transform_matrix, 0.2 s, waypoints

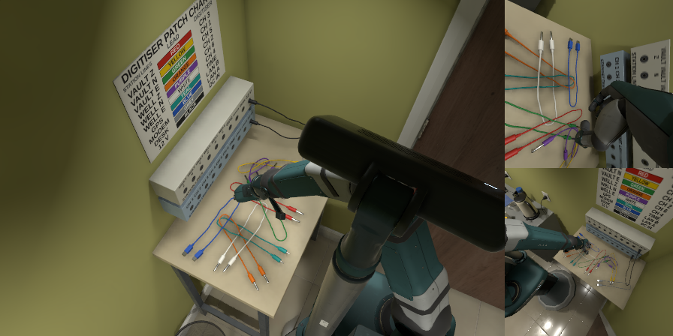R 253 492 1011, 54 1 -84, -40 88 -25, 13, tips 18 27 107, 17 67 108, 6 44 74. Base. Camera -254 192 2004, 49 29 -82, 46 -89 -4
matrix: -0.741 -0.403 0.538 0.253 -0.475 0.880 0.006 0.492 -0.476 -0.251 -0.843 1.011; gripper: 0.013; thumb: 0.018 0.027 0.107; index: 0.017 0.067 0.108; middle: 0.006 0.044 0.074
base: 0.000 0.000 0.000

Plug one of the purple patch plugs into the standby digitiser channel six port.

matrix: -0.763 -0.349 0.544 0.289 -0.419 0.908 -0.005 0.498 -0.492 -0.232 -0.839 1.002
